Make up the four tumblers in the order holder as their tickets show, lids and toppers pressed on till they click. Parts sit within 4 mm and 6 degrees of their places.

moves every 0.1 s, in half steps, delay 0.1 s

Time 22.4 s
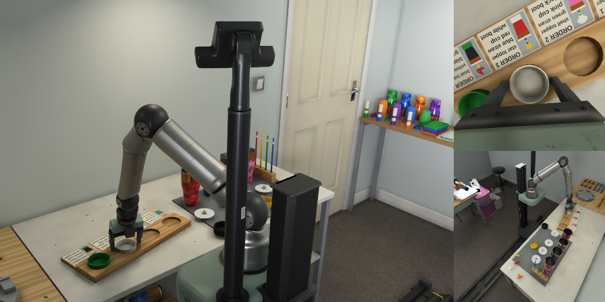C522 R411736598486596524586500551090e449600553

R569454529498504498503
R587470537495506497500
R595488538495506497500
R598498541495506497500
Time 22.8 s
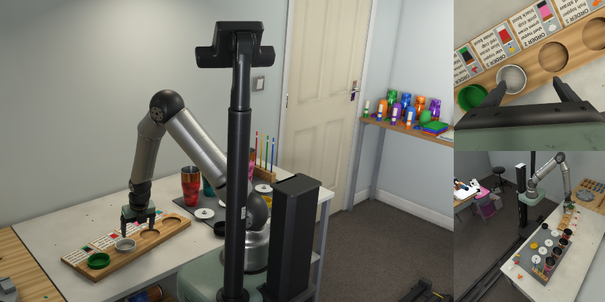C522 R425725604487597522587500549093e460590556

R598500541496504499500
R596498540496504499500
R598500539495506497503
R598500539497506496500
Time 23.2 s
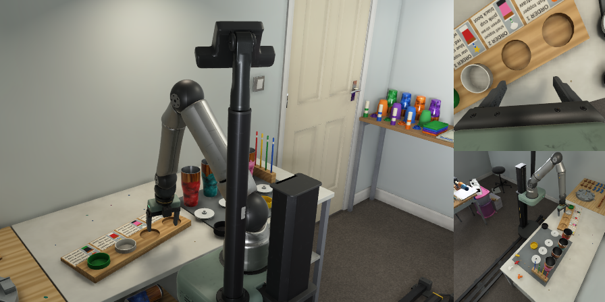C522 R449725614490598519589501545093e477585572

R598500541498506498500
R596498542496506499500
R596498542495506497500
R598500539495506497500
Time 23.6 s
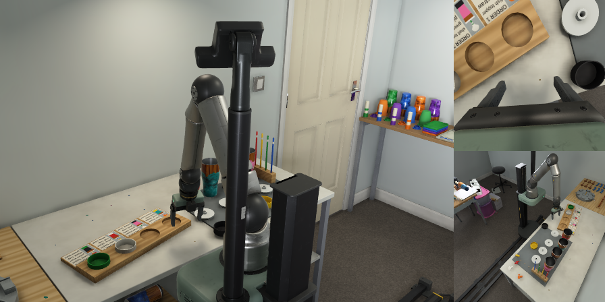C522 R471725623492598517591501541096e492584581

R598502539495506497503
R598504541495506497500
R591506539496506499500
R571510528498504498500
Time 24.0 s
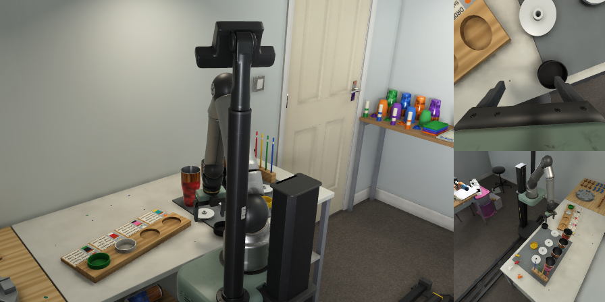C522 R493725632494599514593500537099e507585588

R547514519
R520512508
hold
R500500500
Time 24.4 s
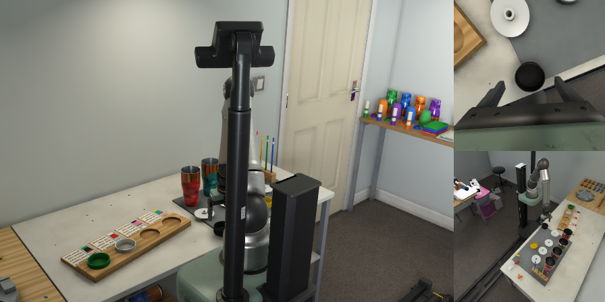C522 R501728635495599513593500536099e511587591

hold
R500502500
R500516500
R500532500
